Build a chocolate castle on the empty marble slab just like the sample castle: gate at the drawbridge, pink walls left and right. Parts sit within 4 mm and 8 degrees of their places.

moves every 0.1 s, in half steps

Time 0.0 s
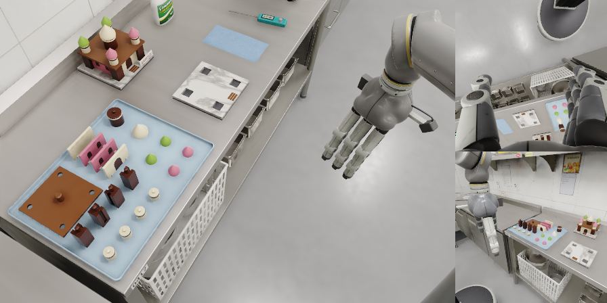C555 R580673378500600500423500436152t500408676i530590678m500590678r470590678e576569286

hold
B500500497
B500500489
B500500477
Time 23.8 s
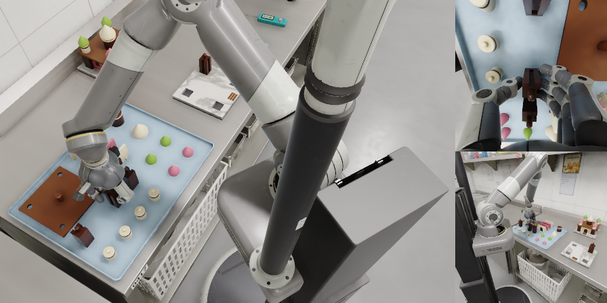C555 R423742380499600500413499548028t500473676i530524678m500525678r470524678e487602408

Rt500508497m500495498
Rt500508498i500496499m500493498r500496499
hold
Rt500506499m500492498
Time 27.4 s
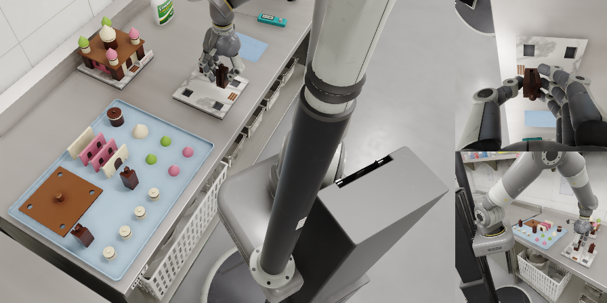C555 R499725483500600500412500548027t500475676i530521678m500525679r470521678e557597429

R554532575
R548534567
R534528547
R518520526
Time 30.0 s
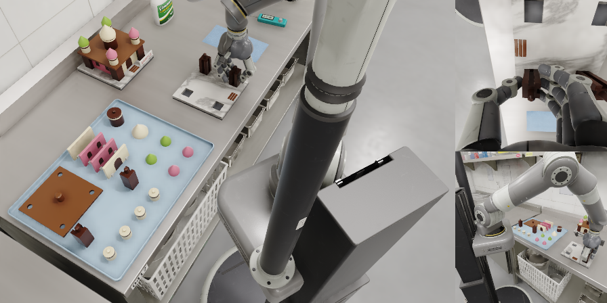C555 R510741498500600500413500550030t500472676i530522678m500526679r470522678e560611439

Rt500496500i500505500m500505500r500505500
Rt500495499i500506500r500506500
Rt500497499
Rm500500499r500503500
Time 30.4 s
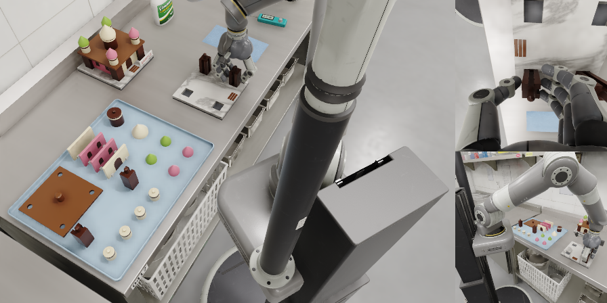C555 R510741498500600500413500550039t500468676i530529678m500530678r470529678e560611439

hold
R500498500t500496500i500505500m500504499r500505500
R500486500m500504500
R500470497
R494454489
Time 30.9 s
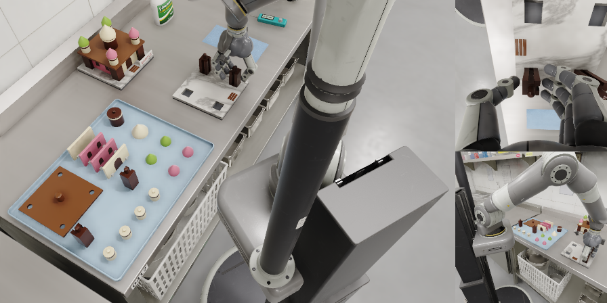C555 R510738498500600500413500550045t500465676i530533678m500533678r470533678e560609438

R483444478
R465444456
R453448438e488456466
R443458425
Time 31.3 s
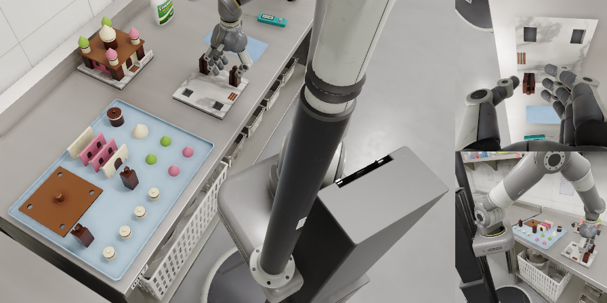C555 R503726489500600501413500550045t500464676i530533678m500533678r470533678e559599431

R441468422
R438478419
R439482416
R437486414e473478478
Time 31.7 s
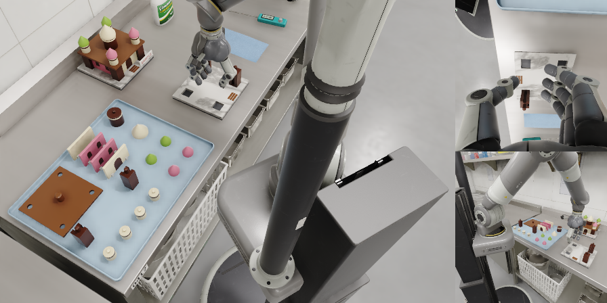C555 R489720471500600501413500550045t500464676i530533678m500533678r470533678e552591424

R437488417
R437492417
R436494416
R436496416
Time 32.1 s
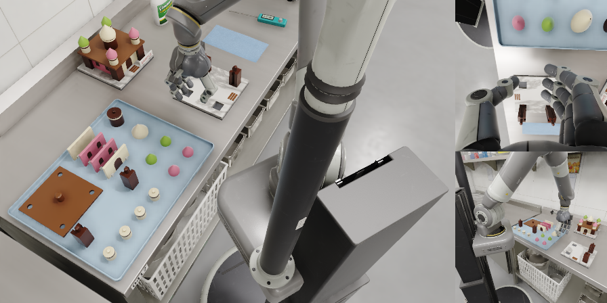C555 R475718453501600501413500550045t500464676i530533678m500533678r470534678e544587419

R439498416
R437500417498498501500e463496491
R437500417e462500494
R437502417e455500492
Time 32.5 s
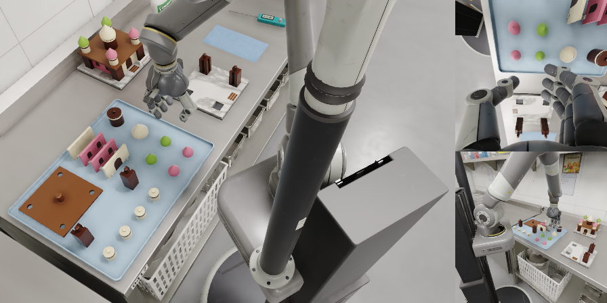C555 R463718437500600500413500549045t500464676i530533678m500533678r470533678e534585416

R439504416e450500491
R437506414e447504491
R436508416e444508491
R437510417e441512490
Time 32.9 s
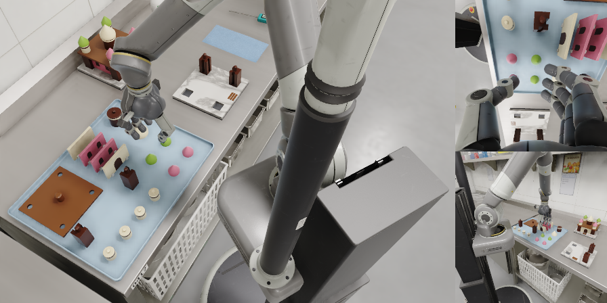C555 R447719416500600500413500549045t500464676i530533678m500533678r470533678e522586414

R438512419e441514490
R441514422e441516490
R448516429e444518491
R463518450
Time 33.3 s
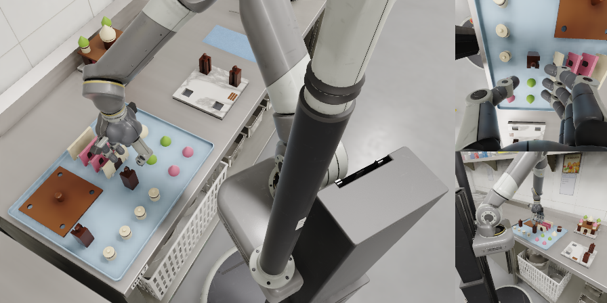C555 R434723399501600500413500549045t500464676i530533678m500533678r470534678e508590412

R479518473
R493510488
hold
R500498500
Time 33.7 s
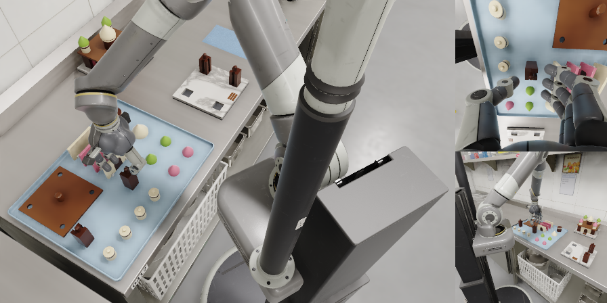C555 R431725395500600500413500549045t500464676i530533678m500533678r470533678e504592411

hold
hold
hold
R500514500
R500532500
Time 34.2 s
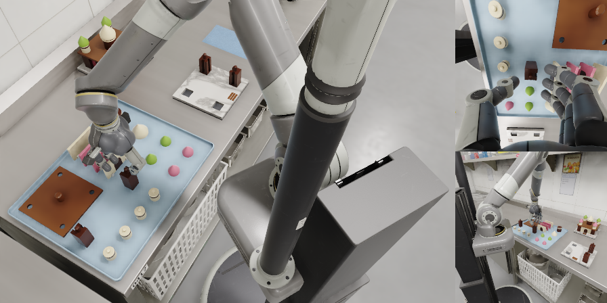C555 R431726395500600500413500549046t500464676i530533678m500533678r470534678e504592412

R500558500
R500572500
R501560502501500502500
R501540502
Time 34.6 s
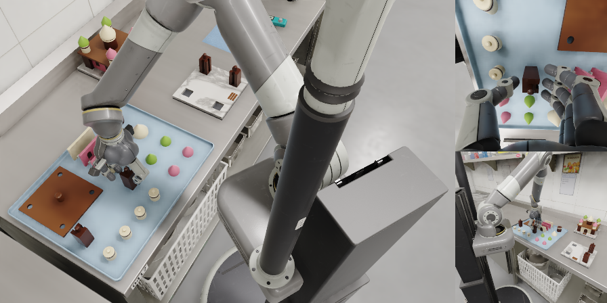C555 R431740395500600500413500549046t500464676i530533678m500533678r470534678e497599414

R502518499
hold
hold
R501500502t500504500i500496500m500496500r500496500
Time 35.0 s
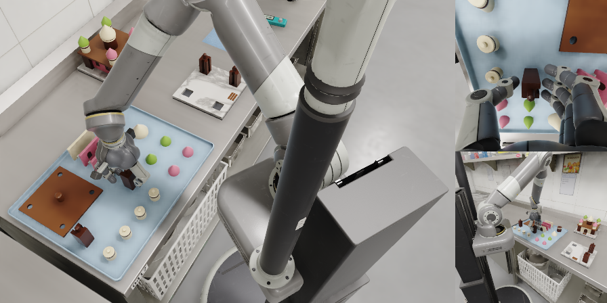C555 R431742395500600500413499549045t500464676i530533678m500533678r470533678e495600414

Rt500511500i500488500m500489500r500488500
Rt500511500m500489500
Rt500502500i500499500m500499500r500499500
Rt500504498i500499499m500499499r500499499
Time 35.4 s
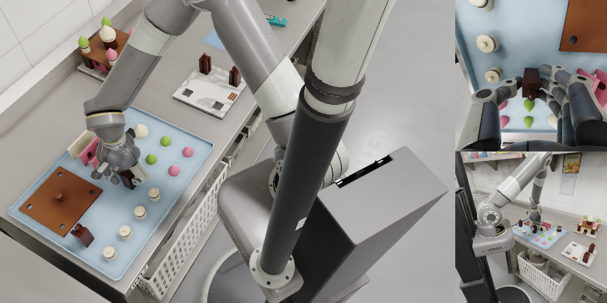C555 R431742395500600500413499549030t500472676i530525678m500525678r470525678e496600414

Rt500507498i500498499m500497499r500498499
Rt500509498i500495499m500495499r500495499
hold
Rm500493499
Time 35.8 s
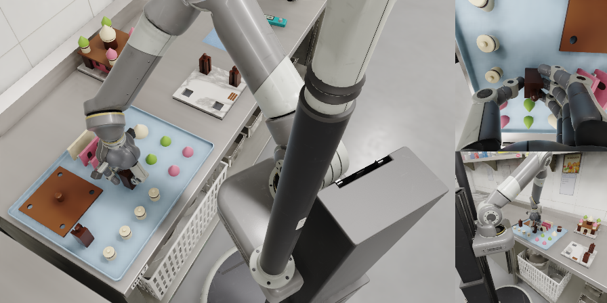C555 R431742395499600500413499549027t500476675i530521677m500526678r470521677e496600414

Ri500498500m500492498r500498500
Rm500491498
R500498500t500507499i500498500m500490498r500498500
R500486500t500508498
R502474503i500498499m500489497r500498499
R514462514t500507498i500498500m500490498r500498500e535480505
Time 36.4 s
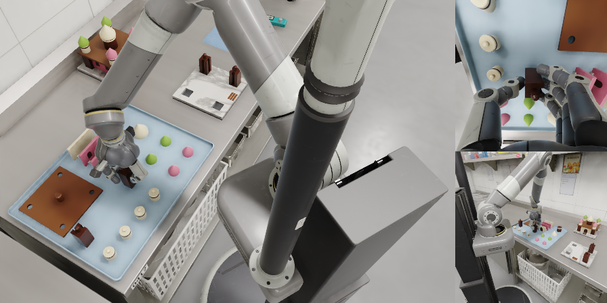C555 R431739395500600500413499549026t500477675i530518677m500526679r470518677e497598413

R528456532t500505498i500499500m500491497r500499500
R546460555t500504499i500501501m500491498r500501501
R559466571t500503500m500492498
R564474577t500502500
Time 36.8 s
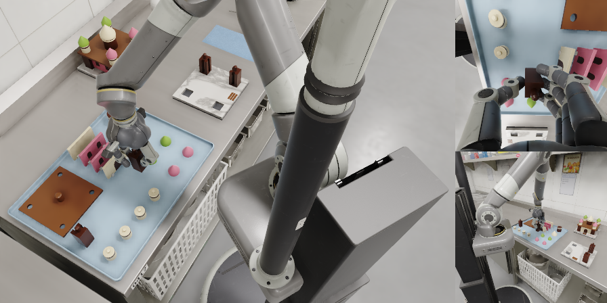C555 R439731404499600501413499549026t500477675i530518677m500526679r470518677e511592415

R566482580499500498500i500502500m500493498r500502500
R567490582t500502499e567490521
R567492582t500501499i500502500m500494498r500502500
R569494581m500495499
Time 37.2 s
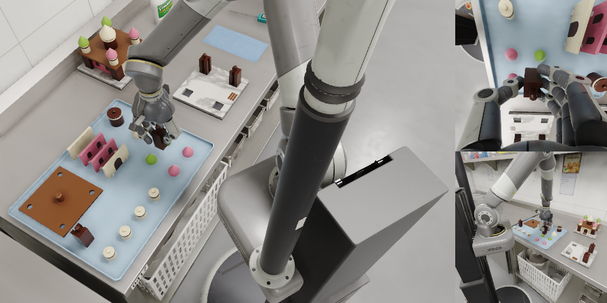C555 R455727424499600500413499549027t500475676i530520677m500525679r470520677e526589419

R569496581t500503499m500494498
R567500582t500506498i500499500m500493498r500499500
R567502582t500507498i500498500r500498500e554508516
R567502582m500493498
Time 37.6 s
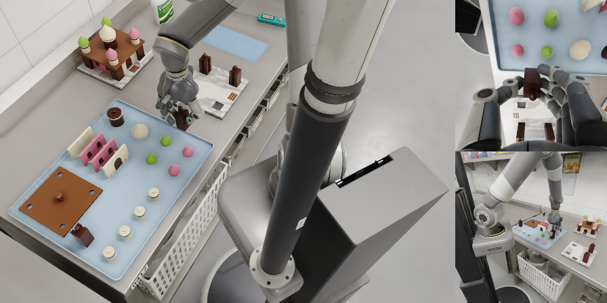C555 R471727442500600500413500549027t500475676i530520677m500525679r470520677e538589421

R567504582m500492498
R567508582t500505499m500493498
R566510580500498500500t500504499i500501500r500501500
R564514577m500494498
